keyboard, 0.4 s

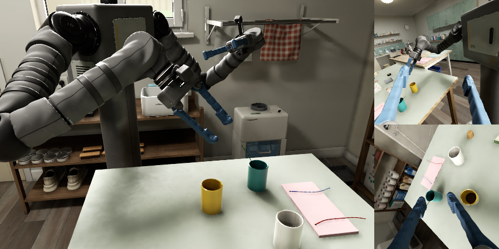R 71 269 625, 69 72 -11, -59 47 -66, 49. L 118 137 1046, -66 7 -75, -68 36 64, 124. Camera 1279, -1 38 92, 100 2 0

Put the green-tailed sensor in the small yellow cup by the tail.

R> d37 f28 w49 i6 e12 j8 x10
